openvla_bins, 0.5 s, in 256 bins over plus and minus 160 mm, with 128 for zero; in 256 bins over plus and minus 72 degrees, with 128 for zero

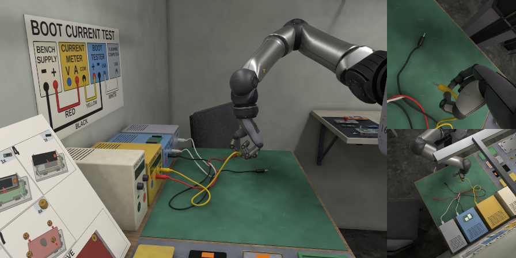R 124 75 813, -48 80 36, 82 56 -14, 2, tips 15 26 90, 16 44 91, 6 37 53, -8 36 47. Base. Camera 1200, -1 -96 -26

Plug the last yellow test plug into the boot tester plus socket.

92 123 149 152 76 120 0 128 128 128 128 128 128 128 128 128 128 128 128 128 128 128
